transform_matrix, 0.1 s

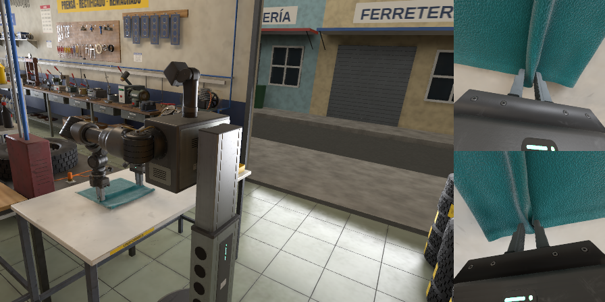R 556 -156 35, -3 0 -100, 100 0 -3, 20. L 558 103 35, -3 1 -100, -100 1 3, 20. Base. Camera -705 917 757, 50 -82 -29, -84 -54 7
right matrix: 0.005 0.999 -0.035 0.556 1.000 -0.005 0.001 -0.156 0.001 -0.035 -0.999 0.035; gripper: 0.020
left matrix: -0.007 -0.999 -0.031 0.558 -1.000 0.007 0.005 0.103 -0.005 0.031 -0.999 0.035; gripper: 0.020
base: 0.000 0.000 0.000

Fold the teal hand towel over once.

right matrix: 0.005 0.999 -0.035 0.556 1.000 -0.005 -0.001 -0.156 -0.001 -0.035 -0.999 0.034
left matrix: -0.008 -0.999 -0.031 0.558 -1.000 0.008 0.006 0.103 -0.005 0.031 -1.000 0.035
base: 0.000 0.000 0.001
